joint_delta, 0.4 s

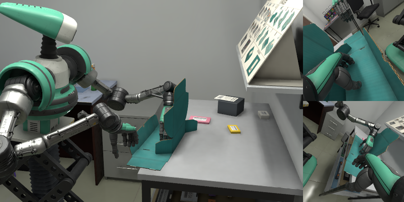R joints 17 66 -13 129 96 -67 -37, 372 -165 90, 4 13 -99, 24 96 14, 63, tips 15 8 124, 21 85 126, 4 86 125, -13 86 121, -27 88 109. L joints 44 26 -28 90 72 -94 -54, 495 108 27, -3 1 -100, -1 100 1, 66, tips 15 -9 125, 21 -86 125, 4 -93 127, -12 -86 121, -28 -88 109. Torso joints 258. Base. Camera 667 -1267 636, -16 94 -30, 99 16 -1

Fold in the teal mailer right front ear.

R499500500500499501499501t500499500i500500500m500500500r500501500l500501500 L522524509445546449399497t500500500i500500500m500507498r500500500l500500500 B500500500
